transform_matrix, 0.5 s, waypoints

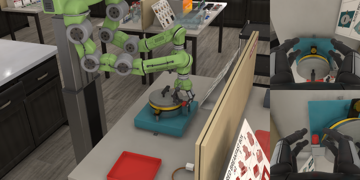R 569 -21 178, 0 0 -100, -100 0 0, 38, tips 18 -27 147, 18 28 146, -18 28 146, -18 -27 147. L 450 244 227, 0 0 -100, 100 0 0, 80, tips 18 48 147, 18 -48 147, -18 -48 147, -18 48 147. Base. Camera 1061 -1465 1092, -42 77 -48, 89 44 -7
right matrix: -0.003 -1.000 -0.003 0.569 -1.000 0.003 0.002 -0.021 -0.002 0.003 -1.000 0.178; gripper: 0.038; thumb: 0.018 -0.027 0.147; index: 0.018 0.028 0.146; middle: -0.018 0.028 0.146; ring: -0.018 -0.027 0.147
left matrix: 0.001 1.000 0.001 0.450 1.000 -0.001 0.000 0.244 0.000 0.001 -1.000 0.227; gripper: 0.080; thumb: 0.018 0.048 0.147; index: 0.018 -0.048 0.147; middle: -0.018 -0.048 0.147; ring: -0.018 0.048 0.147
base: 0.000 0.000 0.000

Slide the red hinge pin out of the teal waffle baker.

right matrix: -0.004 -1.000 0.004 0.568 -1.000 0.004 0.001 -0.020 -0.001 -0.004 -1.000 0.163; gripper: 0.022; thumb: 0.018 -0.017 0.147; index: 0.018 0.019 0.146; middle: -0.018 0.018 0.147; ring: -0.018 -0.016 0.147
